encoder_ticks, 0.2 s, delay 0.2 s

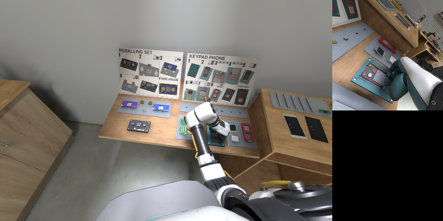R joints 10 4 88 -32 -107 101, 381 -365 29, 1 0 -100, -33 -94 0, 0, tips 18 35 107, 19 55 108, 7 43 69, -10 41 61, -21 40 55. Torso joints 448. Base. Camera 65 -19 701, 61 -12 -78, -20 -98 0
2166,2096,3044,1679,831,3198,0,18,35,107,19,55,108,7,43,69,-10,41,61,-21,40,55,448,0,0,2048

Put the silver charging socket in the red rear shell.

2165,2095,3012,1684,851,3219,0,18,37,106,19,52,107,7,43,69,-10,41,62,-21,40,56,448,0,0,2048
